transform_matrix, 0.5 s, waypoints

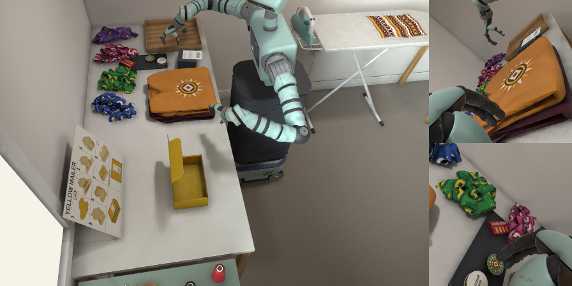R 517 -244 185, -7 2 -100, 98 -21 -7, 63, tips 13 1 105, 18 77 106, 4 78 106. L 350 314 173, 13 -22 -97, -48 84 -26, 60, tips 13 -3 104, 18 -75 106, 3 -76 105. Base. Camera 578 1317 1368, -13 -57 -81, -99 16 4
right matrix: 0.211 0.975 -0.069 0.517 0.978 -0.210 0.019 -0.244 0.004 -0.071 -0.997 0.185; gripper: 0.063; thumb: 0.013 0.001 0.105; index: 0.018 0.077 0.106; middle: 0.004 0.078 0.106
left matrix: -0.868 -0.478 0.131 0.350 -0.496 0.840 -0.222 0.314 -0.004 -0.258 -0.966 0.173; gripper: 0.060; thumb: 0.013 -0.003 0.104; index: 0.018 -0.075 0.106; middle: 0.003 -0.076 0.105
base: 0.000 0.000 0.000

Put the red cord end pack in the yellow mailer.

right matrix: 0.210 0.975 -0.068 0.517 0.978 -0.210 0.016 -0.243 0.001 -0.070 -0.998 0.186; thumb: 0.012 0.001 0.105; middle: 0.003 0.077 0.106
left matrix: -0.868 -0.478 0.131 0.350 -0.496 0.839 -0.224 0.315 -0.002 -0.260 -0.966 0.172; thumb: 0.012 -0.003 0.104; index: 0.018 -0.076 0.106
base: 0.018 -0.057 0.000
